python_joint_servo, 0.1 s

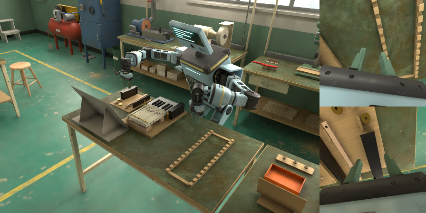R joints 116 65 -89 94 -90 90 16, 514 -421 115, 0 0 -100, 22 -98 0, 56. L joints 121 69 -85 114 95 -98 32, 442 357 172, 0 0 -100, 24 97 0, 37. Torso joints 410. Base. Camera 1375 1306 1032, -49 -71 -50, -83 56 1
right.servo_j([2.026, 1.140, -1.561, 1.636, -1.569, 1.575, 0.279])
right.gripper.move(0.056)
left.servo_j([2.105, 1.210, -1.477, 1.998, 1.663, -1.709, 0.551])
left.gripper.move(0.037)
torso.move(0.410)
base.move(0.000, 0.000, 0.000)

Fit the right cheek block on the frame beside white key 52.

right.servo_j([2.010, 1.141, -1.565, 1.639, -1.577, 1.557, 0.282])
right.gripper.move(0.049)
